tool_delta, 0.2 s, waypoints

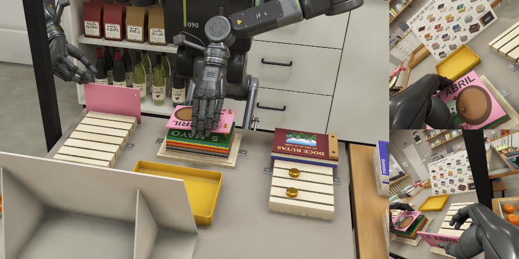R -273 599 1205, 81 56 -18, -22 0 -98, 33, tips 15 23 125, 23 71 126, 6 71 125, -10 40 66, -21 39 60. L 34 651 1067, -3 100 -1, 21 2 98, 96, tips 14 16 122, 21 -108 123, 4 -107 125, -12 -107 121, -27 -101 104. Camera 1531, 1 54 84, 100 -2 0

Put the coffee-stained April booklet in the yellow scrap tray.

R500500500500500500501t500499501i501500500m500500500r500500500l500500500 L501498478500500501498t501483504i499510503m500502500r500503501l500499499
